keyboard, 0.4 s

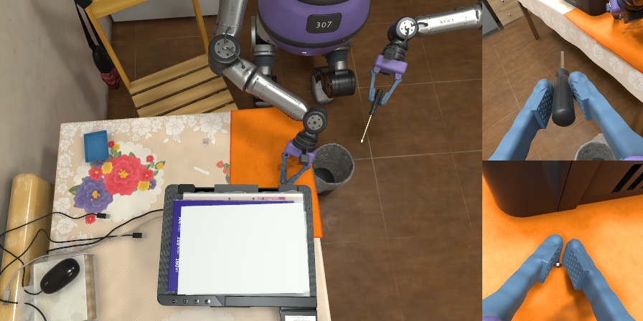R 117 1122 318, -36 65 -67, -88 0 47, 2. L 383 1016 536, -33 37 -87, -93 0 36, 15. Camera 1142, -2 95 32, 100 2 0

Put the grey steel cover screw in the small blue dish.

R> w24 i14 l8 z4 L> x15
